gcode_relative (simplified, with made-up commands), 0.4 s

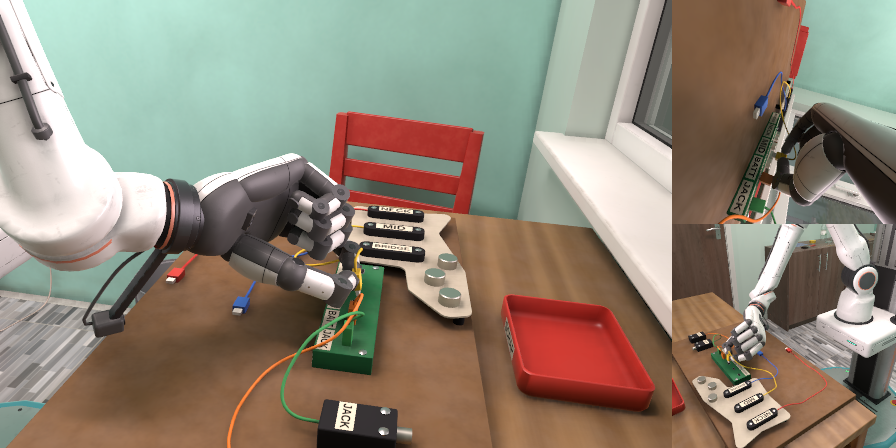R 657 -5 828, 92 4 -39, -1 100 8, 0, tips 24 50 154, 26 80 156, 9 64 89, -14 60 79, -31 60 72. Base. Camera 691 -515 1106, -12 91 -40, 99 15 6

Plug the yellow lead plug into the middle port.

G91 G1 X-0.1 Y-1.5 Z-1.6 A-0.3 B0.6 C0.7 S0.0
